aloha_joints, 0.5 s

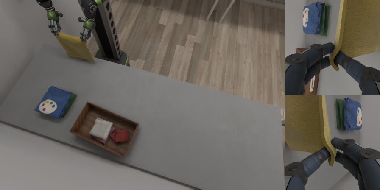R joints -24 -43 139 6 -83 13, 311 -113 1040, 75 26 -60, 63 0 78, 0, tips 0 -7 147, 12 6 148, -12 5 148. L joints -22 -42 139 7 -83 12, 313 117 1039, 75 -26 -61, -63 0 -78, 0, tips 0 9 146, 12 -5 148, -12 -7 146. Torso joints 788. Base. Camera 887 732 1835, -33 -9 -94, -28 96 1
[-0.392, -0.741, 2.429, 0.119, -1.451, 0.201, 0.00, 0.000, 0.009, 0.146, 0.012, -0.005, 0.148, -0.012, -0.007, 0.146, -0.425, -0.743, 2.428, 0.113, -1.440, 0.235, 0.00, 0.000, -0.007, 0.147, 0.012, 0.006, 0.148, -0.012, 0.005, 0.148, 0.788, 0.000, 0.000, 0.000]

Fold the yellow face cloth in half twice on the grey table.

[-0.387, -0.740, 2.461, 0.115, -1.472, 0.199, 0.00, 0.000, -0.005, 0.140, 0.012, 0.007, 0.142, -0.012, 0.001, 0.143, -0.422, -0.743, 2.461, 0.108, -1.461, 0.233, 0.00, 0.000, 0.008, 0.139, 0.012, -0.006, 0.143, -0.012, -0.006, 0.142, 0.788, 0.000, 0.000, 0.000]
